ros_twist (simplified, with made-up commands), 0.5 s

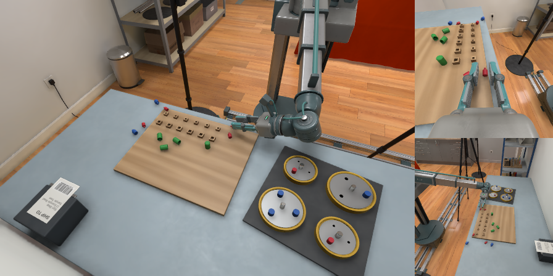R 818 -81 51, -10 -93 -35, -99 10 -1, 22. Base. Camera 1369 97 633, -58 -32 -75, -41 91 -7

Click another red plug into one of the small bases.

twist: {linear: {x: -0.001, y: -0.001, z: -0.010}, angular: {x: 0.00, y: 0.00, z: 0.00}}
gripper: {position: 0.022}
cmd_vel: {linear: {x: 0.000, y: 0.000}, angular: {z: 0.000}}
